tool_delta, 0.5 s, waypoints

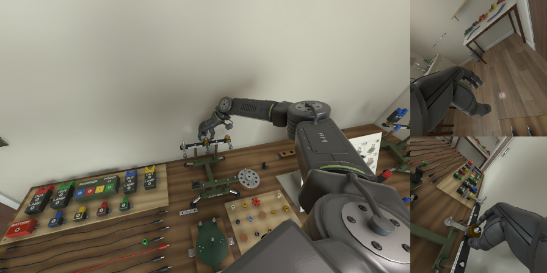R 5 517 530, 0 100 0, -100 0 -4, 20, tips 12 17 105, 13 62 106, 5 37 62, -8 34 55, -18 33 50. L -800 432 -71, 0 100 -1, 82 0 57, 44, tips 12 -11 105, 20 -67 105, 6 -68 105, -8 -34 55, -18 -33 50. Base. Head -30 43. Camera 1541, 0 68 73, 100 0 0

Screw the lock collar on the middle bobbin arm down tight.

R500499501500500501492t500505500i499494500m500500500r500500500l500500500 L500500500500500500501t500500500i500500500m500500500r500500500l500500500 B500500500 E500500
